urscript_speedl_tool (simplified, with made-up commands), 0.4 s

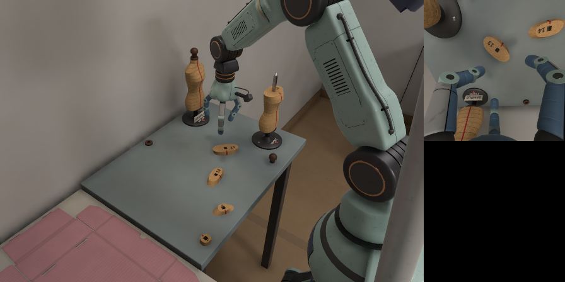R 43 635 937, -1 100 0, -92 -1 -39, 89, tips 0 -27 147, 56 33 146, -56 33 146. Base. Camera 1576, 1 61 79, 100 -1 0

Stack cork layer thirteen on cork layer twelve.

speedl(in_tool([0.007, 0.005, 0.089, 0.01, 0.01, -1.61]), a=5)
rq_move(95)
set_thumb([0.000, 0.000, 0.000])
set_index([0.000, 0.000, 0.000])
set_middle([0.000, 0.000, 0.000])
set_base([0.000, 0.000, 0.000])
